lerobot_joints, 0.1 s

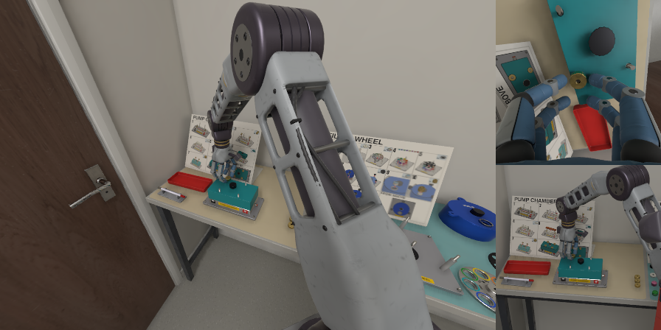R joints -7 37 90 0 53 -120, 892 72 100, 1 0 -100, -61 80 0, 30, tips 19 -23 146, 18 23 146, -18 20 145, -18 -20 146. Torso joints 410. Base. Head -18 33. Camera 297 162 541, 80 -26 -54, -31 -95 0
{"j1.pos": -6.7, "j2.pos": 37.0, "j3.pos": 89.6, "j4.pos": -0.1, "j5.pos": 53.0, "j6.pos": -120.5, "grip.pos": 23, "thumb_x.pos": 18.5, "thumb_y.pos": -22.8, "thumb_z.pos": 146.1, "index_x.pos": 18.4, "index_y.pos": 22.7, "index_z.pos": 146.1, "middle_x.pos": -18.4, "middle_y.pos": 20.0, "middle_z.pos": 145.3, "ring_x.pos": -18.4, "ring_y.pos": -20.5, "ring_z.pos": 145.7, "t1.pos": 409.6, "forward.pos": 0.0, "left.pos": 0.0, "turn_left.pos": 0.0, "pan.pos": -18.3, "tilt.pos": 32.9}

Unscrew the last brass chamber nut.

{"j1.pos": -6.0, "j2.pos": 37.4, "j3.pos": 89.0, "j4.pos": -0.3, "j5.pos": 53.3, "j6.pos": -91.5, "grip.pos": 23, "thumb_x.pos": 18.5, "thumb_y.pos": -23.0, "thumb_z.pos": 146.2, "index_x.pos": 18.4, "index_y.pos": 23.0, "index_z.pos": 146.2, "middle_x.pos": -18.4, "middle_y.pos": 22.3, "middle_z.pos": 146.4, "ring_x.pos": -18.4, "ring_y.pos": -22.6, "ring_z.pos": 146.4, "t1.pos": 409.6, "forward.pos": 0.0, "left.pos": 0.0, "turn_left.pos": 0.0, "pan.pos": -18.1, "tilt.pos": 32.9}
